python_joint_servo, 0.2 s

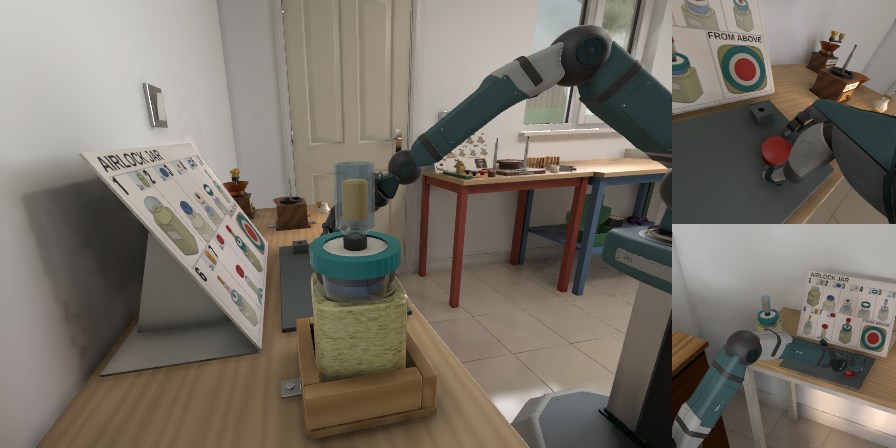R joints 22 40 90 5 43, 721 -233 15, 40 28 -87, 57 -82 0, 38, tips 15 10 125, 15 84 125, 7 43 74. Torso joints 471. Camera 827 453 267, -15 -95 -28, -99 17 -4
arm.servo_j([0.387, 0.690, 1.564, 0.089, 0.743])
arm.gripper.move(0.038)
arm.move_thumb(0.015, 0.010, 0.125)
arm.move_index(0.015, 0.084, 0.125)
arm.move_middle(0.007, 0.043, 0.074)
torso.move(0.471)

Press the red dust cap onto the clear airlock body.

arm.servo_j([0.386, 0.693, 1.560, 0.088, 0.745])
